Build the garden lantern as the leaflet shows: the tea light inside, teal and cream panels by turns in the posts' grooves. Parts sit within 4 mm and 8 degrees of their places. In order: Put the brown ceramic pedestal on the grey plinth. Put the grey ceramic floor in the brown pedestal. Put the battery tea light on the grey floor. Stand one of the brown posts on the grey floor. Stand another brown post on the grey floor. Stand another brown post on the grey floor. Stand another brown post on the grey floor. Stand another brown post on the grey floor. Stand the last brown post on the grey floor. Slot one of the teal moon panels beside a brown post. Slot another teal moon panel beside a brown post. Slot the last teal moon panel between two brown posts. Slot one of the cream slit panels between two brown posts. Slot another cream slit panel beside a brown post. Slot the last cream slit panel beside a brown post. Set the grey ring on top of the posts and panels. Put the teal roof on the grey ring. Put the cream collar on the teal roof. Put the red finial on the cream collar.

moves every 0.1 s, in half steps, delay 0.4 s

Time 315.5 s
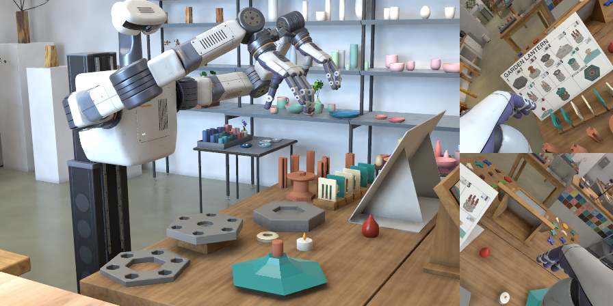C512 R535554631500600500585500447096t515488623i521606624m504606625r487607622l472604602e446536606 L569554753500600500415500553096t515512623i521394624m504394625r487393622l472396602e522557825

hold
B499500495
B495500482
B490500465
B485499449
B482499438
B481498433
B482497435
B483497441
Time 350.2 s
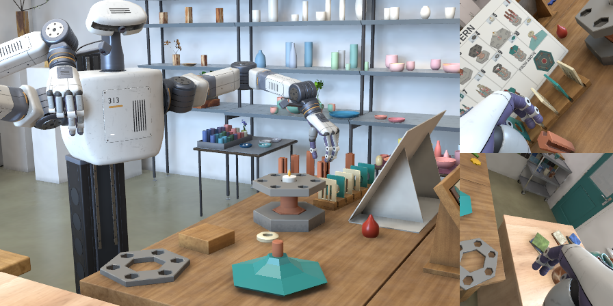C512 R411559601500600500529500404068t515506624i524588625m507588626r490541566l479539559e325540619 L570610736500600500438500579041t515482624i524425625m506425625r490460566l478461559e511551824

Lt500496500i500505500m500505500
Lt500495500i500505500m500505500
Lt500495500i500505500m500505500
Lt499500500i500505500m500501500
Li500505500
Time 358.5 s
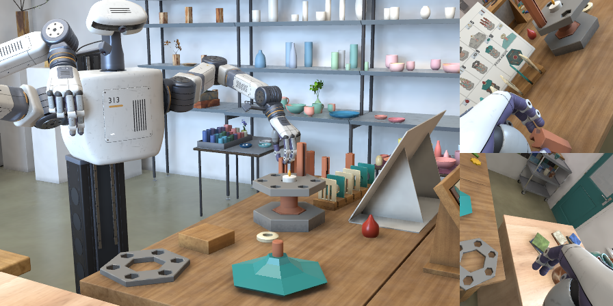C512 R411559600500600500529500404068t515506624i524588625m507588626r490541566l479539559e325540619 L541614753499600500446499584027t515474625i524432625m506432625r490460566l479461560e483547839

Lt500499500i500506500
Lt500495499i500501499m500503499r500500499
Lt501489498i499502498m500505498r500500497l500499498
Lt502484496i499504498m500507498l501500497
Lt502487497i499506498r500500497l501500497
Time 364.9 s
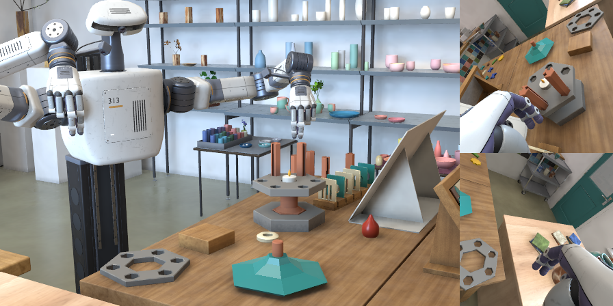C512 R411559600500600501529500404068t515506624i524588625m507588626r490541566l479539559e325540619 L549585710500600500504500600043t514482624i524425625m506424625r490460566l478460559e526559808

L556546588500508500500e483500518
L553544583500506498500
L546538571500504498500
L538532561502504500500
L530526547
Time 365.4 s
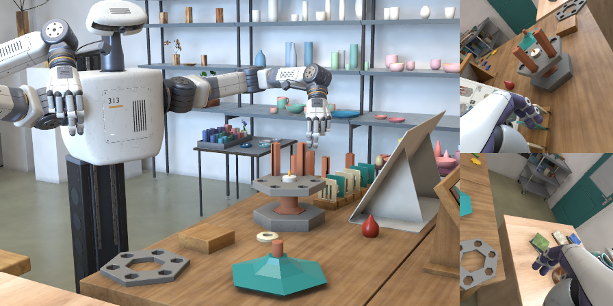C512 R411559600500600500529500404068t515506624i524588625m507588626r490541566l479539559e325540619 L563597733499600500511500599043t514482624i524425625m506424625r490460566l479461559e517554818

L523518532
L514512520
hold
hold
hold
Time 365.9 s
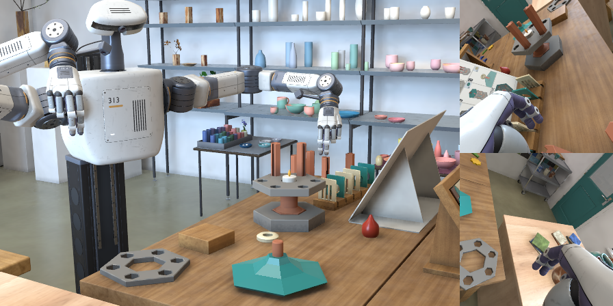C512 R411559601500600500529500404068t515506624i524588625m507588626r490541566l479539559e325540619 L574606750499600500515500599043t514482624i524425625m506424625r490460566l479461559e516555820

L500512500t501495500i500505500m501505500
L500524502500500498500
L498530501i500505500m500505500
L498528501500502498500t500496500i500505500m500505500
L500524500i500505500m500505500
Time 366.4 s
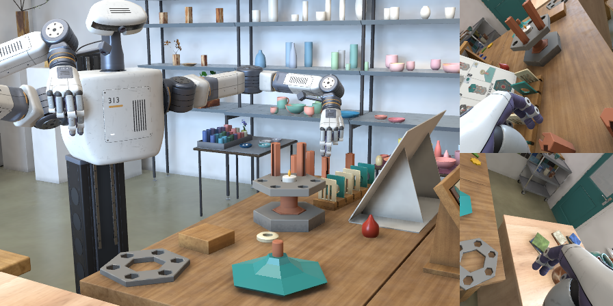C512 R411559600500600500529500404068t515506624i524588625m507588626r490541566l479539559e325540619 L576608753499600500515500599043t514482624i524425625m506424625r490460566l479461559e516555820

L500518498t500496500i500505500m500505500
Lt500496500i500505500m500505500
L500502500t500496500i500505500m500505500
Lt500501500i500505500m500505500
Lt500497499i500501499m500501499
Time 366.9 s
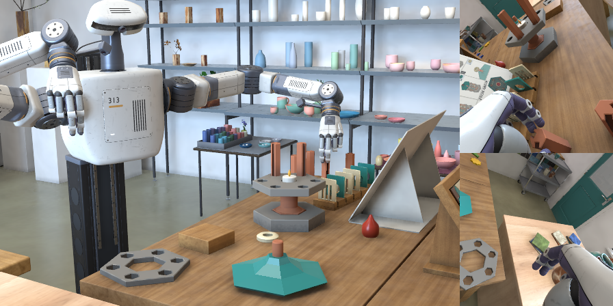C512 R411559601500600500529500404068t515506624i524588625m507588626r490541566l479539559e325540619 L576614753500600501516499599028t515476624i524433625m506432625r490460566l479461559e516555820

Lt501490498i499503499m500502499r500500498l500500499
Lt502483496i499504498m500503498r500500497l500500497
Li499506498m500505497l501500497
Li499508498m499507497r500500497
Lt501487497r500500497l501499498
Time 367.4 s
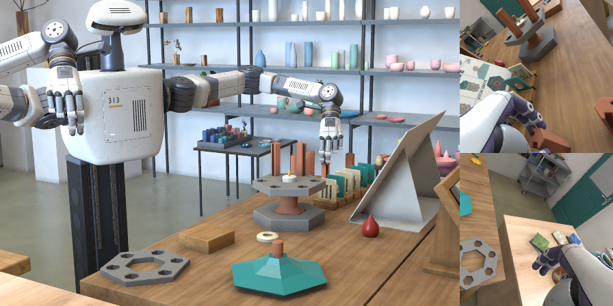C512 R411559600500600500529500404068t515506624i524588625m507588626r490541566l479539559e325540619 L576615753501600501516499599023t515476625i524438626m506438625r490460566l479461559e516555820

L499492498t501491498i499506499m500505499l500500498
L497480495r500500497l500500498
L490462483l500500498
L478448466498498500500r500499497l500499498
L466438446
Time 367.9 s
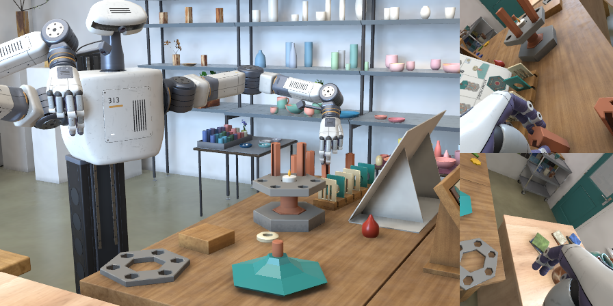C512 R411559600500600500529500404068t515506624i524588625m507588626r490541566l479539559e325540619 L576615753500600501516499599020t515472624i524437625m506437625r490460562l479461556e516555820

L455432431t501488497i498507498m499506498r500499498l500499498
L451432424500498500500t501486496i498508497m499506497r500499498
L448432421l500499499
L450432421500496502500r500499499l500499499
L448430419m500506498r499498499
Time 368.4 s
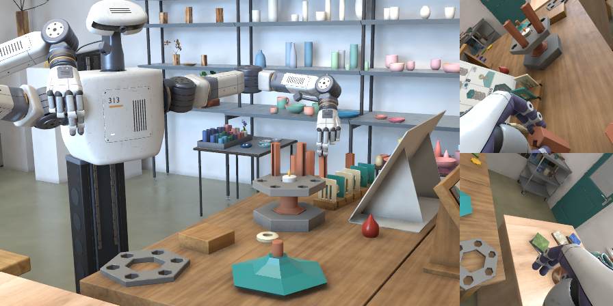C512 R411559601500600500529500404068t515506624i524588625m507588626r490541566l479539559e325540619 L572606747501600500515500599021t515473624i524437626m507437625r490460558l479460553e515554820

L450432420500496502500
L448432419
L450432421498496500500
L450432421498496500500
L450432421
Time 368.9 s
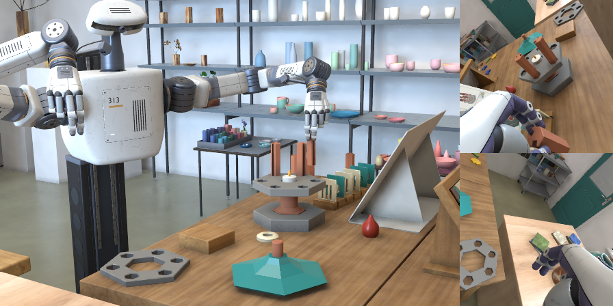C512 R411559601500600500529500404068t515506624i524588625m507588626r490541566l479539559e325540619 L560589728500600500513500599020t515473624i524437625m506438625r490458556l478458551e520556816

L448432421500496502500e548504415
Re498496501 L448434419e543496410
L447438417500496500500e538490404
L443448414500496500500e534484397
L442462409
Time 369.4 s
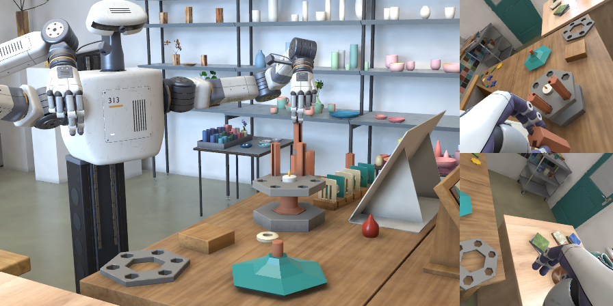C512 R411559601500600500529500404068t515506624i524588625m507588626r490541566l479539559e325540619 L547572708501600499510501599020t515472624i524437625m506438625r490457556l478458551e531559801

L441480407498498500500
L439496404498496500500
L442520409
L450548421
L464572446500498502500
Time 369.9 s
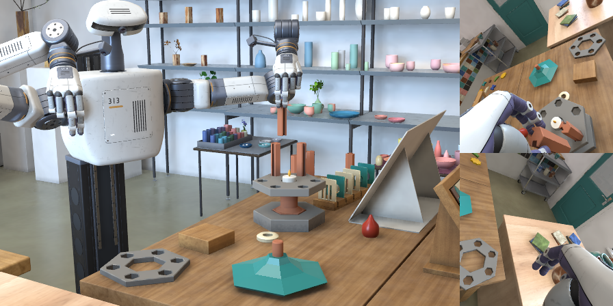C512 R411559600500600500529500404068t515506624i524588625m507588626r490541566l479539559e325540619 L534558687500600500507500600020t515472624i524437625m506438625r490457556l478458551e540557777

L481584470
L492582490498498500500
L499572498498498500500
L500556500e499516522
L500540500
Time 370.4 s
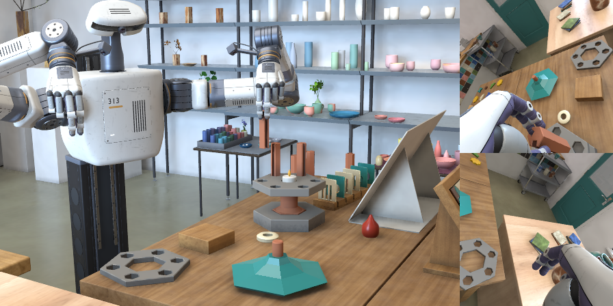C512 R411559600500600500529500404068t515506624i524588625m507588626r490541566l479539559e325540619 L521565666500600499505501600020t515472624i524437625m506438625r490457556l478458551e542558759

L500524500
hold
L500502500
hold
Lt500486497
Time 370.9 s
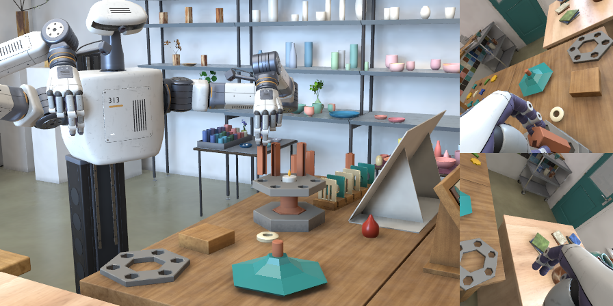C512 R411559600500600500529500404068t515506624i524588625m507588626r490541566l479539559e325539619 L520582664500600499504501600020t515472624i524437625m506438625r490457556l478458551e542564763

hold
L500504500
L500508500502498500500
L500512502
L500512500
L500512500
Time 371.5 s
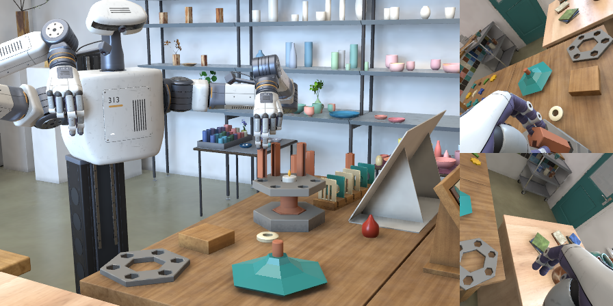C512 R411559600500600500529500404068t515506624i524588625m507588626r490541566l479539559e325539619 L520583664500600498504502600020t515473624i524437625m506438625r490457556l478458551e542565763

L500512500
L500512500
L500512500
L500508500
L500504500
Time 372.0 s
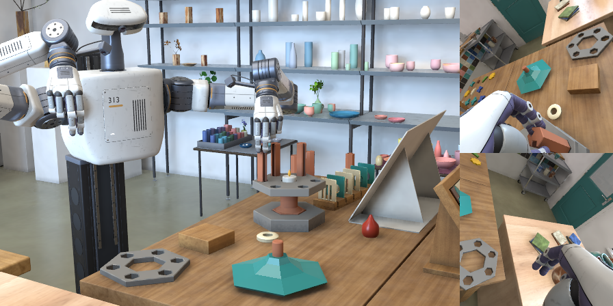C512 R411559600500600500529500404068t515506624i524588625m507588626r490541566l479539559e325539619 L520586664500600499503501600020t514473624i523437625m506437625r490457556l478458551e542566764

hold
hold
Lt501492498i500504499m500504499
L500500500t500499500i500501500m500501500
L500496500t500502500i500498500m500498500
